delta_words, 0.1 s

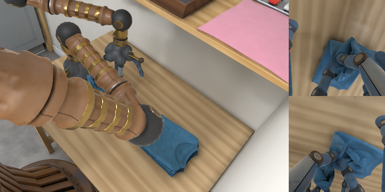R -185 790 655, 10 100 2, -23 1 97, 1, tips 0 -9 179, 115 0 177, 0 12 178, -116 0 177. L -58 815 762, -5 99 -10, 22 -9 -97, 1, tips 0 12 179, 116 0 177, -1 -8 180, -116 0 177. Base. Camera 1756, 7 78 62, 100 -8 0

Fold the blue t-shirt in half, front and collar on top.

R left 12 up 4 away 18 cw 1 close 1t500510494i500500500m500487493r500500500 L left 8 up 2 away 13 tipnear 1 close 1t500490495i500500499m501516490r500500500 B500500500
